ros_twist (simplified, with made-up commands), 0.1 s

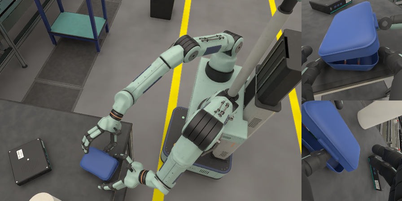R 567 545 95, 28 78 -56, 64 28 71, 79, tips 0 -52 176, 15 50 178, -15 50 178. L 479 594 32, 88 -5 -47, -7 -100 -3, 119, tips 0 65 180, 15 -89 176, -15 -64 180. Camera 268 833 1074, 11 -54 -83, -96 -28 5

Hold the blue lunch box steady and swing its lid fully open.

right_twist: {linear: {x: 0.000, y: 0.000, z: 0.000}, angular: {x: 0.00, y: 0.00, z: 0.00}}
right_gripper: {position: 0.079}
right_thumb: {thumb_x: 0.000, thumb_y: 0.000, thumb_z: 0.000}
right_index: {index_x: 0.000, index_y: 0.000, index_z: 0.000}
right_middle: {middle_x: 0.000, middle_y: 0.000, middle_z: 0.000}
left_twist: {linear: {x: 0.000, y: 0.000, z: 0.000}, angular: {x: 0.00, y: 0.00, z: 0.00}}
left_gripper: {position: 0.102}
left_thumb: {thumb_x: 0.000, thumb_y: -0.027, thumb_z: -0.005}
left_index: {index_x: 0.000, index_y: -0.041, index_z: -0.018}
left_middle: {middle_x: 0.000, middle_y: 0.075, middle_z: -0.004}
